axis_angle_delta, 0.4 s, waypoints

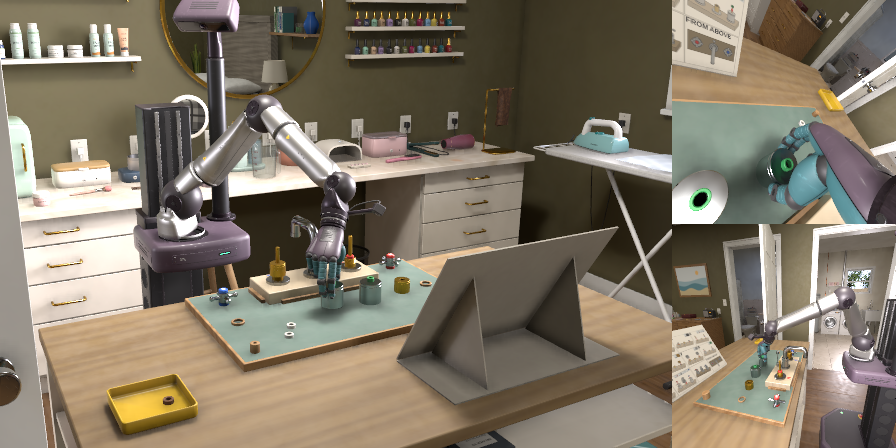R 635 179 71, 1 0 -100, 72 -70 1, 45, tips 14 16 124, 24 76 125, 6 76 125, -10 43 55, -22 41 51. Base. Camera 2002 -533 674, -85 45 -28, 47 89 1

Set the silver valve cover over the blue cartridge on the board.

position: 0.0 0.0 -1.3; rotation: 0.24 -0.97 -0.06 0.1; gripper: 3.0; thumb: 0.0 0.5 0.0; index: 0.0 -0.2 0.0; middle: 0.0 -0.2 0.0; ring: 0.0 -0.1 0.0; little: 0.0 0.0 0.0
